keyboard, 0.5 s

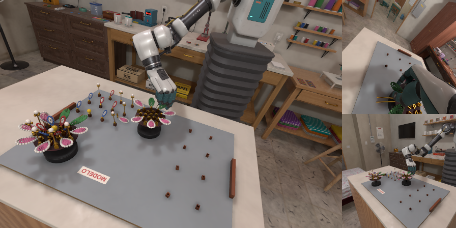R 35 370 541, 2 100 -2, 75 -3 -66, 8, tips 15 30 124, 15 63 126, 6 44 70, -10 41 62, -22 39 57. Base. Camera 475, 10 60 79, 99 -16 0

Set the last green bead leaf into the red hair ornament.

> z5 thumb 0 -8 1 index 0 8 1
